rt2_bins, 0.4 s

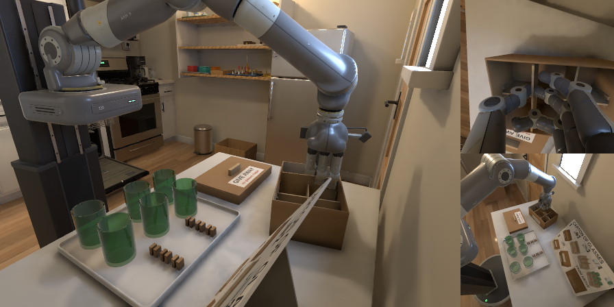R 765 110 104, 0 12 -99, 3 -99 -12, 0, tips 0 -20 176, 30 10 178, 0 2 174, -30 -26 127. Base. Camera 729 -565 421, -30 88 -36, 94 33 1

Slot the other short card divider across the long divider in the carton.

0 128 128 108 128 128 128 255 128 128 128 128 128 128 128 128 128 128 128 128 128 128 128
